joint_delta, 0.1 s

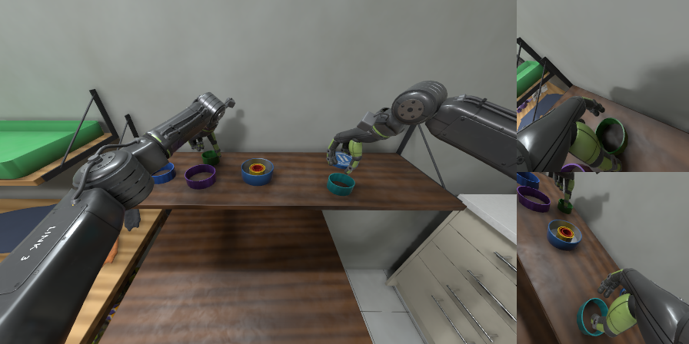R joints 108 56 -87 95 92 -71 17, 539 -242 1168, -1 0 -100, 91 42 -1, 38, tips 15 20 124, 24 73 125, 6 73 125, -10 41 66, -21 39 60. L joints 96 10 -79 38 48 -89 85, 717 195 1121, 14 -9 -99, -54 -84 0, 88, tips 15 5 125, 24 -98 126, 7 -98 125, -10 -40 66, -22 -40 59. Torso joints 458. Base. Head 0 35. Camera 113 -1 1444, 82 0 -58, 0 -100 0

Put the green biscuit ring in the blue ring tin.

Rt500500500m500499500r500500500l501500499 L484507500514494506512500t500500500i500500500m500500500r500500500l500500500 B500500500 E500501
